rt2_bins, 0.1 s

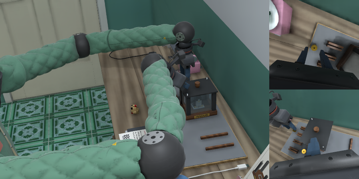R 801 218 926, 60 38 -71, 54 -84 0, 0. L 847 417 838, 0 0 -100, 13 -99 0, 40. Camera 517 -1003 1732, 6 84 -54, 99 -14 -9

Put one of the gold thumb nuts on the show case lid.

0 128 128 127 128 128 128 254 128 128 126 128 128 129 163
